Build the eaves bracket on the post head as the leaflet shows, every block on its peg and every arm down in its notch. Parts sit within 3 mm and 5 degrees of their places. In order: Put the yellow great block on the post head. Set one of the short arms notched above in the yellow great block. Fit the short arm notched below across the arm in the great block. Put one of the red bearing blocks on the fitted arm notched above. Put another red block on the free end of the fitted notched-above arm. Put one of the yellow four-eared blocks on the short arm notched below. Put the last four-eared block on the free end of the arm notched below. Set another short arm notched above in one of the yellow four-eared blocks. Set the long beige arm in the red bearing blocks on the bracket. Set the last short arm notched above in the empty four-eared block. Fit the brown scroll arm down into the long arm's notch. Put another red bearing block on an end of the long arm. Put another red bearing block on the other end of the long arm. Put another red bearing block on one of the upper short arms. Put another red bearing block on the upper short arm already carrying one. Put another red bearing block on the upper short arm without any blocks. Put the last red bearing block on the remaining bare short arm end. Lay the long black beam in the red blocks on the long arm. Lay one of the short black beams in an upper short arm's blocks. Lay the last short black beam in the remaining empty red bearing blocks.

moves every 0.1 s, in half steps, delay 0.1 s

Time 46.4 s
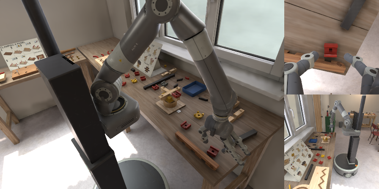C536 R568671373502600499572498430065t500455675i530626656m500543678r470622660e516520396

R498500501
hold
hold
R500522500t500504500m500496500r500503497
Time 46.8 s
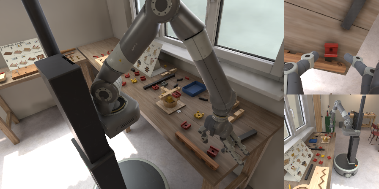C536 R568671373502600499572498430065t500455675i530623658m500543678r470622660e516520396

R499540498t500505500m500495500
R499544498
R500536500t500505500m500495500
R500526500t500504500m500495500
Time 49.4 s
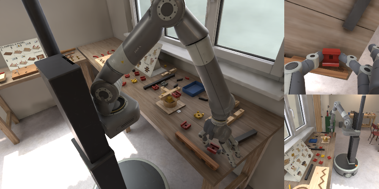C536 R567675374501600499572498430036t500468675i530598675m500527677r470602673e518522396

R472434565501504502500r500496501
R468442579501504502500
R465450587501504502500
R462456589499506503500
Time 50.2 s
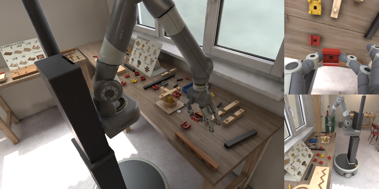C536 R554652407502600499566498425036t500468675i530595676m500527677r470595676e492505413

R462472593501506502500
R461474596501506502500
R461476596501506502500
R461480596501506502500
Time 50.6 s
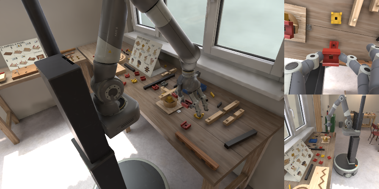C536 R545646427501600499563498422036t500468675i530595676m500527677r470595676e481502417

R461482596501504502500
R461486596500504500500
R459488597500506500500
R461492596503506501500
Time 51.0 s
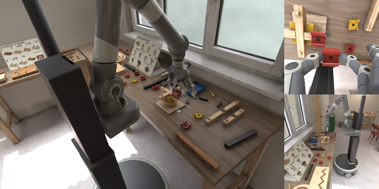C536 R536642449501600498560498420036t500468675i530595676m500527677r470595676e475501420

R462496598503504501500
R461504596501506502500
R461512596501506502500
R464526588502504499500
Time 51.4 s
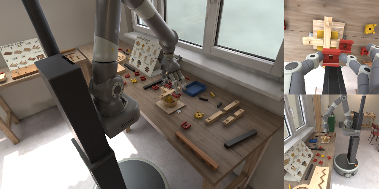C536 R528641470501600498556498417036t500468675i530595676m500527677r470595676e473502427

R469536572502504499500
R481538543e518518536
R492534520
R500518504
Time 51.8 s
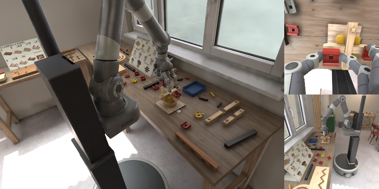C536 R521648485501600498553498415036t500468675i530595676m500527677r470595676e475506438

R500506500
hold
hold
hold
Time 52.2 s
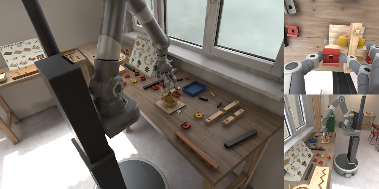C536 R521651486501600499553499415036t500468675i530595676m500527677r470595676e477507439

hold
R500498500
R502498499
hold
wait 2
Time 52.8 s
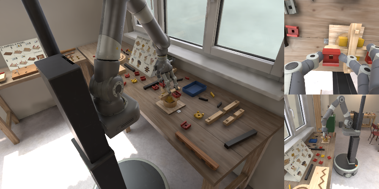C536 R521651486501600499553499415036t500468675i530595676m500527677r470595676e477507439

R500502500
R500506500
R500510500
R499514498
R499514498
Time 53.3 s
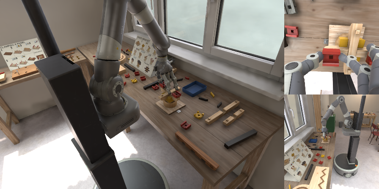C536 R521652486501600499553499415036t500468675i530595676m500527677r470595676e477507440

R500512500
R501508502
hold
hold
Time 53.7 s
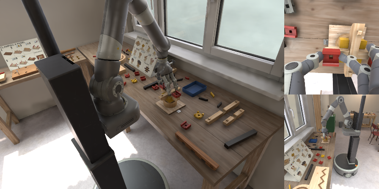C536 R521654486501600499553499415036t500468675i530595676m500527677r470595676e478509441

hold
R502498499t500513496m500482494
Rt500504499m500494499
R500498500t500499500m500501500
Rt500498500m500502500
R499496498t500497500m500502500
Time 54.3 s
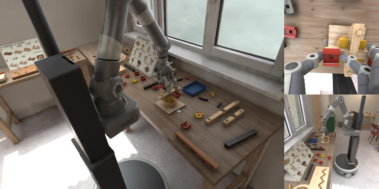C536 R521654486501600499553499415038t500467675i530595676m500529678r470595676e478508441

R499492498t500496500m500503500
R500482500t500487500i500514492m500513500r500513493
R502472499t500489500i500519489r500520489
R509464491500492500500t500492500i500523485
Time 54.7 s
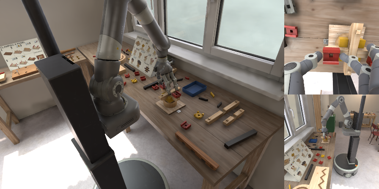C536 R521652486501600499553499415048t500462675i530598675m500534678r470597675e477508440

R518460482499482503500i500517488r500517489
R533462468499466503500i500511492m500502500r500511491
R548468453498450501500i500506495r500508493
R554476444496444502500r500503497
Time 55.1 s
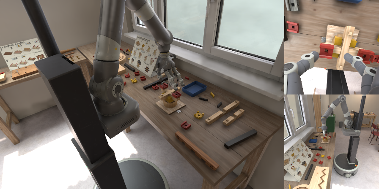C536 R527643481500600499569499428065t500455675i530623659m500543678r470621660e477504431

R558484442496442502500i500501499r500503497
R558494442496440502500r500503497
R558500442496440502500r500503497
R558506442496440500500r500503497
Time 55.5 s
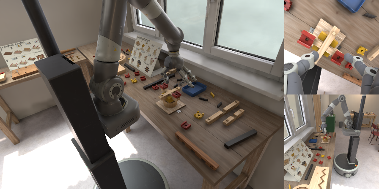C536 R538640469500600497591499460065t500455675i530624657m500543678r470619662e480504427

R558512442496440500500r500507494
R556518443496442500500
R556524443497442499500
R556532443496440497500
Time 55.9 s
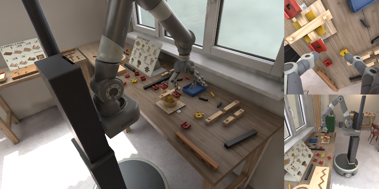C536 R550643456501600495600499504065t500455675i530624657m500543678r470622660e487506425

R556542443496440497500
R554558446496444497500
R549570451499450498500
R537578461499462498500
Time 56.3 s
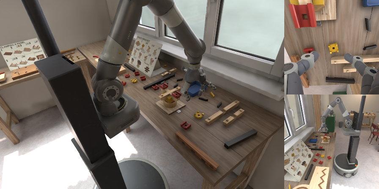C536 R563652444505600494588499548066t500455675i530624657m500543678r470625657e498510422

R523578475499476498500
R512564487499488498500
R504542496501496497500
R499520498
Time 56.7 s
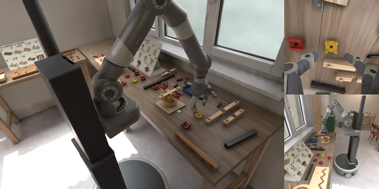C536 R569668438506600494576500565066t500455675i530624657m500543678r470625657e511519422

hold
R500500500499500498500
hold
hold
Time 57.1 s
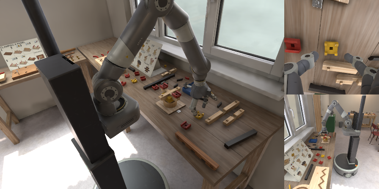C536 R569671438507600494576498565066t500455675i530624657m500543678r470625657e513520422

R499520503t500504500m500496500
R499540503m500495500
R501544502t500505500
R503536501t500504500m500495500
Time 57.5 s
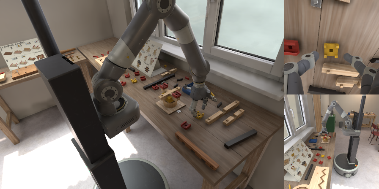C536 R569675438507600494576498565061t500457675i530624657m500541678r470625657e515523424

R500524500t500504500m500495500
R500516500t500504500m500495500
R499510498t500504500m500495500
R499506498t500504500m500495500
